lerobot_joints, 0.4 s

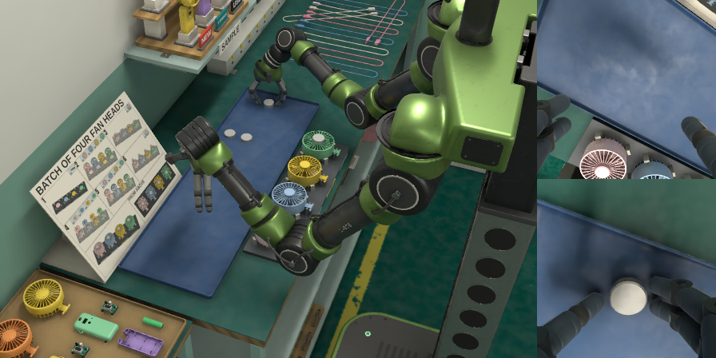R joints 31 33 72 32 -82 126, 641 -488 21, 0 0 -100, -91 -42 0, 41, tips 0 -29 145, 12 29 147, -12 28 147. L joints -7 27 109 35 -109 141, 580 103 167, 0 0 -100, 42 -91 -1, 103, tips 0 61 146, 12 -59 146, -12 -59 147. Torso joints 544. Base. Camera -18 1197 1348, 27 -68 -68, -93 -37 0
{"right_j1.pos": 30.9, "right_j2.pos": 33.2, "right_j3.pos": 72.0, "right_j4.pos": 32.5, "right_j5.pos": -81.6, "right_j6.pos": 126.1, "right_grip.pos": 32, "right_thumb_x.pos": 0.0, "right_thumb_y.pos": -29.3, "right_thumb_z.pos": 145.4, "right_index_x.pos": 11.5, "right_index_y.pos": 28.6, "right_index_z.pos": 146.8, "right_middle_x.pos": -11.5, "right_middle_y.pos": 28.5, "right_middle_z.pos": 146.8, "left_j1.pos": -6.6, "left_j2.pos": 27.5, "left_j3.pos": 108.6, "left_j4.pos": 35.0, "left_j5.pos": -108.7, "left_j6.pos": 141.4, "left_grip.pos": 82, "left_thumb_x.pos": 0.0, "left_thumb_y.pos": 60.7, "left_thumb_z.pos": 145.6, "left_index_x.pos": 11.5, "left_index_y.pos": -59.5, "left_index_z.pos": 146.3, "left_middle_x.pos": -11.5, "left_middle_y.pos": -59.2, "left_middle_z.pos": 146.7, "t1.pos": 544.1, "forward.pos": 0.0, "left.pos": 0.0, "turn_left.pos": 0.0}

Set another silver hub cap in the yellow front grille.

{"right_j1.pos": 30.9, "right_j2.pos": 33.1, "right_j3.pos": 71.7, "right_j4.pos": 32.6, "right_j5.pos": -81.4, "right_j6.pos": 126.0, "right_grip.pos": 14, "right_thumb_x.pos": 0.0, "right_thumb_y.pos": -21.6, "right_thumb_z.pos": 145.5, "right_index_x.pos": 11.5, "right_index_y.pos": 22.3, "right_index_z.pos": 147.0, "right_middle_x.pos": -11.5, "right_middle_y.pos": 20.3, "right_middle_z.pos": 146.8, "left_j1.pos": -6.6, "left_j2.pos": 27.6, "left_j3.pos": 108.5, "left_j4.pos": 35.0, "left_j5.pos": -108.6, "left_j6.pos": 141.4, "left_grip.pos": 82, "left_thumb_x.pos": 0.0, "left_thumb_y.pos": 60.6, "left_thumb_z.pos": 145.6, "left_index_x.pos": 11.5, "left_index_y.pos": -59.2, "left_index_z.pos": 146.4, "left_middle_x.pos": -11.5, "left_middle_y.pos": -59.3, "left_middle_z.pos": 146.3, "t1.pos": 543.9, "forward.pos": -0.1, "left.pos": -0.1, "turn_left.pos": 0.0}
